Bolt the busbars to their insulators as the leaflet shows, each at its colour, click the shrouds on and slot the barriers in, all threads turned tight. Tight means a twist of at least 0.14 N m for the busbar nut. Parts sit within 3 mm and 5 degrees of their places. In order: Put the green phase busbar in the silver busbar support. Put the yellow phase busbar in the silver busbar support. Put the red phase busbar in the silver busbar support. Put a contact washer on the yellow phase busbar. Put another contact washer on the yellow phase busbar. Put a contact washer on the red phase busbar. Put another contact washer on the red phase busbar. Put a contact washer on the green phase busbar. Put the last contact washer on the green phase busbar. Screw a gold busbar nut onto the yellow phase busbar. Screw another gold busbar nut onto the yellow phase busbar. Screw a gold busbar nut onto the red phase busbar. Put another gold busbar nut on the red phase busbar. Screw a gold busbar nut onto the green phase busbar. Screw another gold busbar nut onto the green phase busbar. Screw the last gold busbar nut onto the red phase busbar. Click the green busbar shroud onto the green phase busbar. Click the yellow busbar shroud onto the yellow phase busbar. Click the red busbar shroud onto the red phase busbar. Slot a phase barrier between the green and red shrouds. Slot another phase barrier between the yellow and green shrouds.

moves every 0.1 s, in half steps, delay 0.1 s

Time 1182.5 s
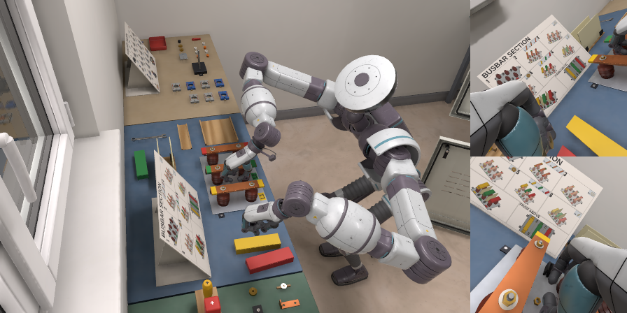C541 R507797552492600498403492479007t524539633i526578636m508554593e527731674 L525772465500600500598500478000t530445600i526441654m508445593e651759430

R497516501500494500500
R495534502500488500500
R494552504501484498500e495530518
R495558502500482500500e495532518
R498548499500488500500e495528511
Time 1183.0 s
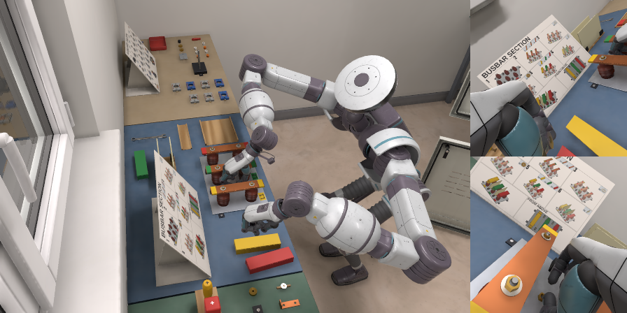C541 R506805552493600498405492470007t524539633i526578636m508554593e526735676 L524772465500600500598500478000t530445600i526441654m508445593e651759430

R500528500e496516503
R500514500e500506500
hold
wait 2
R500500500t500503501i500496500
R500496500t500505501i501495500
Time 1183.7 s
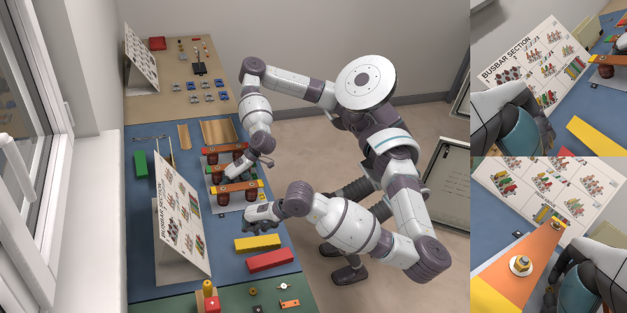C541 R505811552493600498406492467006t524539633i526578636m508554593e526739677 L524772465500600500598500478000t530445600i526441654m508445593e651759430

Ri501495500
Rt500504500i501495500
Rt500503500i500495500
Rt500500499i500499499
Rt500502497i500497497m500500497
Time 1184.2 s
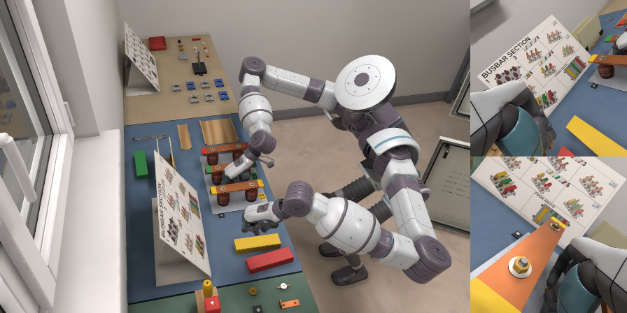C541 R505810552493600498406492467000t524544634i527571636m508554593e526739677 L524772465500600500598500478000t530445600i526441654m508445593e651759430

Rt501502498m500500496
R500500500t501504498i501496498m500500496
R500496500t501505499i501495499m500500496
R500490500t501506498i501495498m500500496
R500482500t500504499i500496499m500500496
